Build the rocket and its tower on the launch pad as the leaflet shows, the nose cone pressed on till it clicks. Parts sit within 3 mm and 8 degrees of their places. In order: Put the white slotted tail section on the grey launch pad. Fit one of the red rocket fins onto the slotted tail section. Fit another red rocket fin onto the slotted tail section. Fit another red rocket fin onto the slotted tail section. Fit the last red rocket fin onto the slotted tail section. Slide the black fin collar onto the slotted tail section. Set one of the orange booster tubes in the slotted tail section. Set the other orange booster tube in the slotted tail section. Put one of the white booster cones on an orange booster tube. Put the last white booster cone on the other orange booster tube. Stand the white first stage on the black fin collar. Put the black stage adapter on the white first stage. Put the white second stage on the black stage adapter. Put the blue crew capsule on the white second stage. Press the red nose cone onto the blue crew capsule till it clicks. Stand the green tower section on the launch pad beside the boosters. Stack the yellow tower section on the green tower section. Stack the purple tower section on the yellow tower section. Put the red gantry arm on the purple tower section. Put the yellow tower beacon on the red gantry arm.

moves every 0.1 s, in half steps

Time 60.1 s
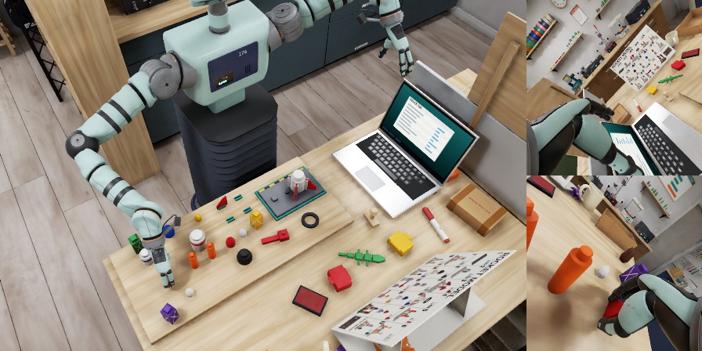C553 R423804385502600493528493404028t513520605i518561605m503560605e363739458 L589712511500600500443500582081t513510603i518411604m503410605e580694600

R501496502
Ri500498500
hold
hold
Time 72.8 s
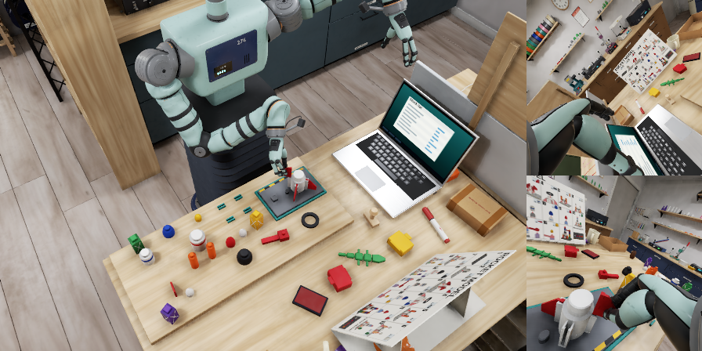C553 R510787469532592476458491410000t513534603i518543606m506546605e440784497 L590704511500600500443500582081t513510603i518411604m503410605e581689599

R499498504
R498500506
R497500503
R496500499t508531481m498488493
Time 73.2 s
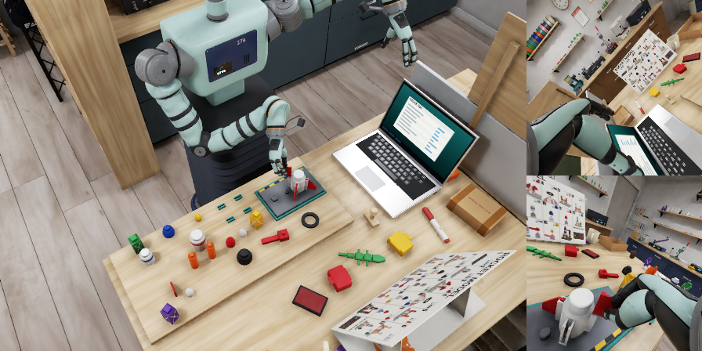C553 R510788470532592476458491410000t513534603i518543606m506546605e440784497 L590704511500600500443500582081t513510603i518411604m503410605e581689598

R497502497
R498506499
R498498499m499489494
hold
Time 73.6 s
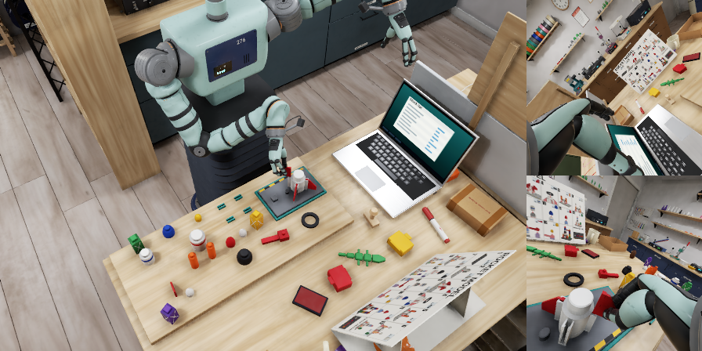C553 R510788469532592476458491410000t513534603i518543606m504545605e439784497 L590704511500600500443500582081t513510603i518411604m503410605e581689598

Rm500490495
Rm501492496
hold
Rm500491495
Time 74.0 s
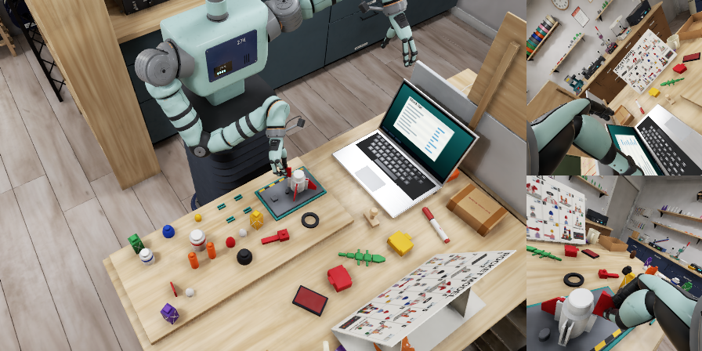C553 R510788469532592476458491410000t513534603i518543606m504546605e439784497 L590704511500600500443500582081t513510603i518411604m503410605e581689598

hold
R498488499
R498478499
R498482501m502493496
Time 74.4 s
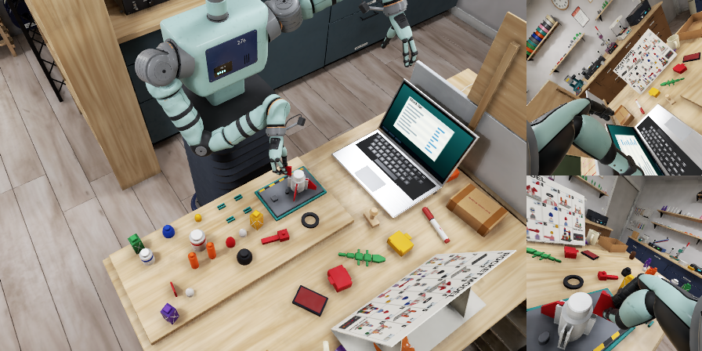C553 R510785469532592476458491410000t513534603i518543606m502545605e440784498 L590704511500600500443500582081t513510603i518411604m503410605e581689598

hold
hold
Rm500491495
hold
